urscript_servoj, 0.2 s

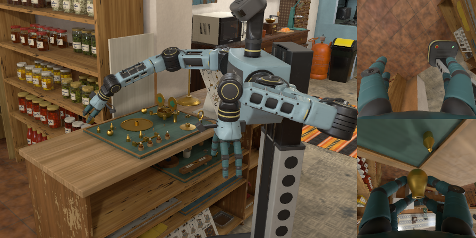R joints 87 39 -111 55 70 -42 -35, 713 -393 81, 57 -22 -79, 37 93 0, 34, tips 19 -23 130, 19 27 131, -19 6 125, -19 -6 125. L joints 93 116 -73 133 -78 104 -72, 264 429 241, 0 0 -100, 0 -100 0, 112, tips 19 66 131, 19 -66 131, -19 -66 131, -19 66 131. Torso joints 688. Base. Camera 552 1350 751, -15 -92 -37, -99 16 1
servoj([1.5194, 0.6808, -1.9374, 0.9576, 1.2154, -0.7397, -0.6171]) # right
rq_move(178) # right
set_thumb([0.019, -0.023, 0.130]) # right
set_index([0.019, 0.027, 0.131]) # right
set_middle([-0.019, 0.006, 0.125]) # right
set_ring([-0.019, -0.006, 0.125]) # right
servoj([1.6146, 2.0248, -1.2806, 2.3191, -1.3560, 1.8238, -1.2516]) # left
rq_move(0) # left
set_thumb([0.019, 0.066, 0.131]) # left
set_index([0.019, -0.066, 0.131]) # left
set_middle([-0.019, -0.066, 0.131]) # left
set_ring([-0.019, 0.066, 0.131]) # left
set_torso([0.688])
set_base([0.000, 0.000, 0.0000])

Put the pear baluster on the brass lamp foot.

servoj([1.5328, 0.6899, -1.9323, 0.9736, 1.2166, -0.7556, -0.6209]) # right
rq_move(212) # right
set_thumb([0.019, -0.010, 0.126]) # right
set_index([0.019, 0.000, 0.121]) # right
set_middle([-0.019, 0.001, 0.123]) # right
set_ring([-0.019, -0.001, 0.123]) # right
servoj([1.6148, 2.0262, -1.2810, 2.3196, -1.3563, 1.8231, -1.2526]) # left
set_base([0.000, 0.000, -0.0003])
